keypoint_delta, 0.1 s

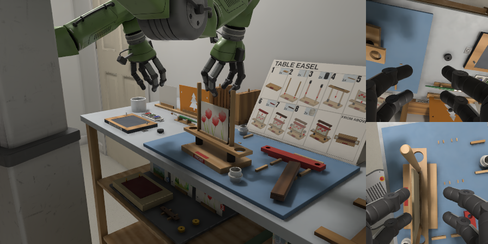R 104 162 868, -16 95 26, 86 0 52, 41, tips 18 -29 147, 18 29 147, -18 29 147, -18 -29 147. L -107 169 1005, 24 94 25, -73 1 68, 36, tips 19 26 147, 18 -26 147, -18 -26 146, -18 26 147. Base. Camera 381, -1 29 96, 100 2 0

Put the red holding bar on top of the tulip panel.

R545500531499503478505507486t500500500i500500500m500500500r500500500 L501500501496501503503501496t500500500i500500500m500499500r500501500 B500500500
